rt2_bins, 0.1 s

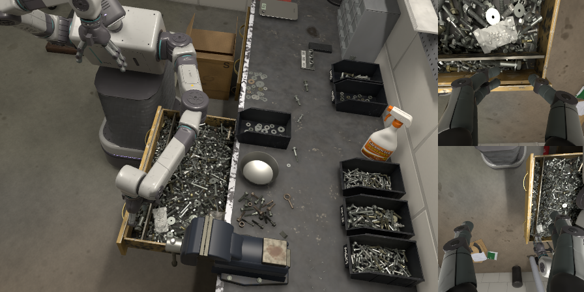R 487 61 485, 0 0 -100, 0 100 0, 126, tips 0 -75 146, 12 74 147, -12 74 147. L 833 237 117, 1 0 -100, 100 -8 1, 48, tips 0 39 146, 12 -26 147, -12 -26 147. Camera 1351 499 1297, -59 -1 -81, -12 99 8

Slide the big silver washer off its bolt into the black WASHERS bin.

0 128 128 128 128 128 128 0 128 128 128 128 128 128 128 128 128 129 127 127 128 129 128 187 128 125 128 128 129 128 128 129 128
